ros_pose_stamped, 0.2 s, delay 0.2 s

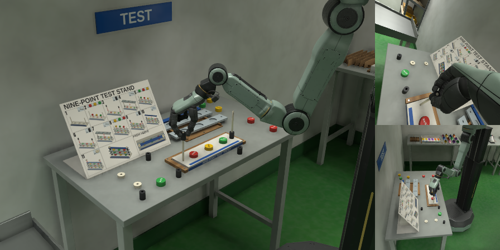R 583 190 149, 1 1 -100, 93 37 1, 11, tips 20 41 148, 30 72 149, 8 71 149, -13 52 67. Base. Camera 25 1521 863, 34 -84 -43, -93 -38 0
pose: {position: {x: 0.5833, y: 0.1897, z: 0.1493}, orientation: {x: -0.560, y: -0.828, z: -0.005, w: 0.000}}
gripper: {position: 0.0111}
thumb: {thumb_x: 0.0196, thumb_y: 0.0414, thumb_z: 0.1479}
index: {index_x: 0.0301, index_y: 0.0719, index_z: 0.1492}
middle: {middle_x: 0.0076, middle_y: 0.0712, middle_z: 0.1495}
ring: {ring_x: -0.0134, ring_y: 0.0519, ring_z: 0.0671}
base: {forward: 0.0000, left: 0.0000, turn_left: 0.000}

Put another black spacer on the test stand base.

pose: {position: {x: 0.5833, y: 0.1898, z: 0.0779}, orientation: {x: -0.560, y: -0.828, z: -0.009, w: -0.002}}
gripper: {position: 0.0000}
thumb: {thumb_x: 0.0193, thumb_y: 0.0547, thumb_z: 0.1435}
index: {index_x: 0.0289, index_y: 0.0652, index_z: 0.1469}
middle: {middle_x: 0.0073, middle_y: 0.0645, middle_z: 0.1474}
ring: {ring_x: -0.0133, ring_y: 0.0519, ring_z: 0.0670}
